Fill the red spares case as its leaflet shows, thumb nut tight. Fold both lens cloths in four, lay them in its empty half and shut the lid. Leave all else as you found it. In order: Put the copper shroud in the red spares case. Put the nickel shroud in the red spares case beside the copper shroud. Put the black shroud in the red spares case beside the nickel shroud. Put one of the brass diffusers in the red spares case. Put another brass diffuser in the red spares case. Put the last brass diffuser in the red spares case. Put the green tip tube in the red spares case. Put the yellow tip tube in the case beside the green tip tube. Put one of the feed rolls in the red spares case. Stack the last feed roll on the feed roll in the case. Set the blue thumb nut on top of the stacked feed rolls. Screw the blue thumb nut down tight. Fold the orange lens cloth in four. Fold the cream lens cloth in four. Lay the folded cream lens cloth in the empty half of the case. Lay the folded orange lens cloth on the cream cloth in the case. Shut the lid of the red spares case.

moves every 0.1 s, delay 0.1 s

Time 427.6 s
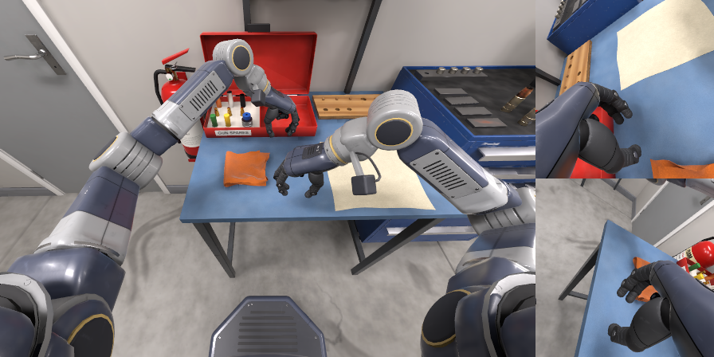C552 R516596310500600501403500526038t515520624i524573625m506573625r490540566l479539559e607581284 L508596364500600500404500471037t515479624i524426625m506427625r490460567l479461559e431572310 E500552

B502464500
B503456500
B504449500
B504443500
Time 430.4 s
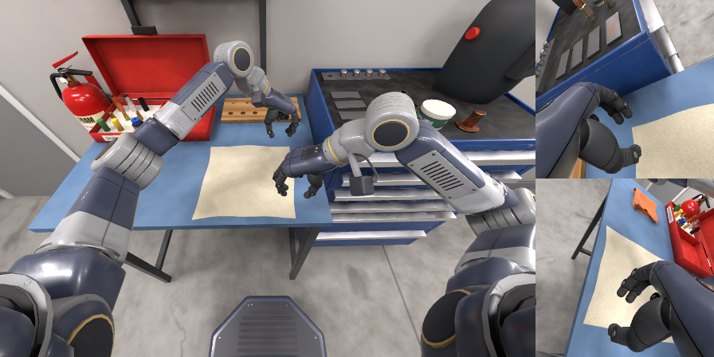C552 R514598311500600500403500525038t515520624i524573625m506573625r490540566l479539559e606581284 L508598365499600500404499472037t515479624i524426625m506427625r490460567l479461559e430573310 E500552

R492515503500498500500 L501515507500502499500
R492515503500498500500 L502515507500502499500
R492515502500498500500 L501515507501502500500
R493515502500498500500 L501515506501502500500
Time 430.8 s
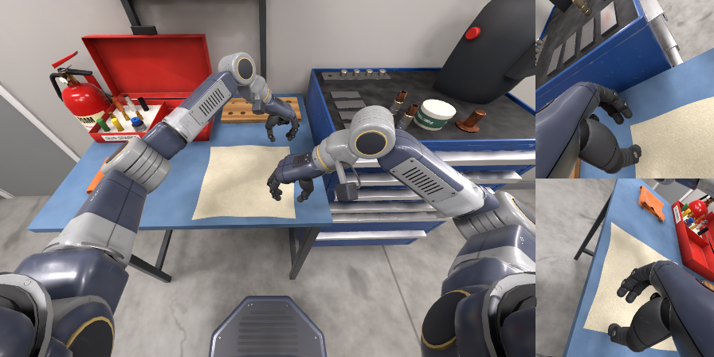C552 R511606312500600500402500522038t515520624i524573625m506573625r490540566l479539559e603586285 L509606369500600500403500476037t515479624i524426625m506427625r490460567l479461559e434576310 E500552

R493515501500498500500 L501515506500502500500
R495515500 L501514504
R498515499e501506495 L500514500
R500515499 L500515498
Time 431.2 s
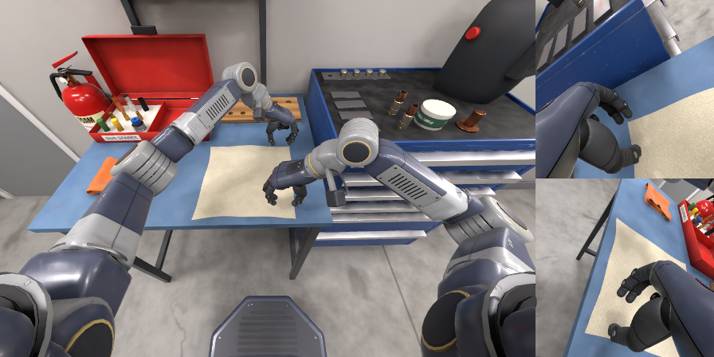C552 R509612313500600500402500520038t515520624i524573625m506573625r490540566l479539559e601589284 L509612371500600500403500478037t515479624i524426625m506427625r490460567l479461559e436577310 E500552

R500514499 L499514498
R500509499 L499509499
hold
hold
